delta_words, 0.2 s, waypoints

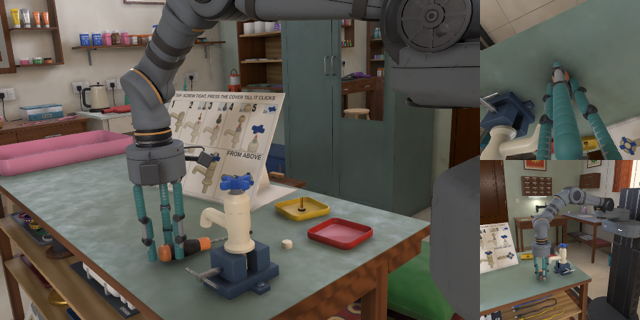R -155 341 736, 1 100 0, -88 1 47, 40. Base. Camera 365, -1 24 97, 100 6 0

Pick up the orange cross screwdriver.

R right 1 up 14 away 2 tipaway 1 tipright 2 close 1
